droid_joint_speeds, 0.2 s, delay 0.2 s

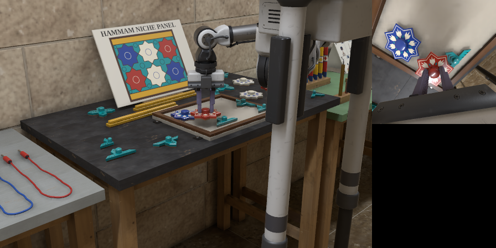R joints 78 99 -88 136 -82 85 -83, 571 -55 66, 0 1 -100, -64 -77 -1, 27. Torso joints 618. Base. Camera -408 869 504, 71 -61 -34, -66 -75 -2

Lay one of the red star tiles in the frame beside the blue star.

[-0.03, -0.06, -0.16, 0.01, -0.16, -0.07, 0.03, 0.78, 0.000, 0.000, 0.000, 0.00]
